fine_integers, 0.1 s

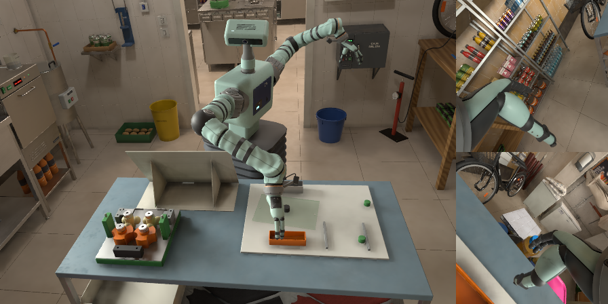R 449 -620 141, -2 -1 -100, 48 -88 0, 56, tips 13 5 104, 20 74 105, 5 74 105. L 360 471 330, 0 0 -100, -100 0 0, 81, tips 13 10 103, 18 -89 104, 3 -89 105. Base. Camera 829 -1432 1003, -48 70 -53, 85 51 -9
44868,-62036,14062,30352,7733,-329,5613,1266,517,10428,1982,7381,10533,543,7398,10533,35982,47078,32971,-22201,22209,-52,8060,1270,1030,10332,1783,-8900,10427,341,-8949,10526,0,0,0

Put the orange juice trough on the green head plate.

44660,-58503,11917,31195,7222,960,5650,1279,491,10426,1979,7401,10532,539,7417,10535,35969,47083,32963,-22204,22210,-50,8060,1267,1024,10334,1783,-8896,10429,341,-8945,10527,10,7,1
